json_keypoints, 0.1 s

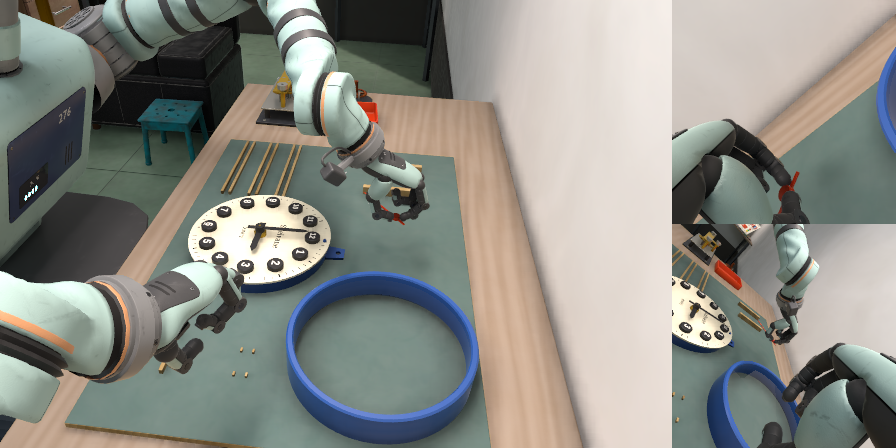R 492 -310 172, 15 27 -95, 44 84 31, 13, tips 15 21 91, 14 57 92, 5 36 62. L 647 5 81, 3 2 -100, -98 -22 -4, 2, tips 14 -27 90, 15 -48 92, 6 -37 56. Base. Camera 621 -597 520, -8 79 -60, 99 12 3
{"right": {"points": [473.9, -342.4, 285.7, 484.3, -323.4, 166.5, 498.9, -295.8, 176.7], "thumb": [14.7, 21.3, 90.6], "index": [14.2, 57.2, 91.8], "middle": [5.3, 36.4, 62.5]}, "left": {"points": [643.5, 2.1, 200.9, 636.8, 2.1, 80.6, 658.2, 6.9, 81.4], "thumb": [14.2, -27.5, 90.1], "index": [15.4, -47.5, 91.7], "middle": [5.6, -36.6, 56.1]}, "base": [0.0, 0.0, 0.000]}

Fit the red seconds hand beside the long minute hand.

{"right": {"points": [474.1, -342.1, 285.6, 484.5, -323.3, 166.4, 499.1, -295.7, 176.6], "thumb": [14.6, 21.3, 90.5], "index": [14.0, 57.2, 91.7], "middle": [5.2, 36.4, 62.6]}, "left": {"points": [606.2, 3.7, 200.4, 599.7, 5.7, 80.2, 619.2, 1.4, 80.8], "thumb": [14.2, -31.5, 89.1], "index": [16.4, -43.5, 89.8], "middle": [5.6, -37.6, 54.0]}, "base": [-0.2, -0.1, 0.000]}
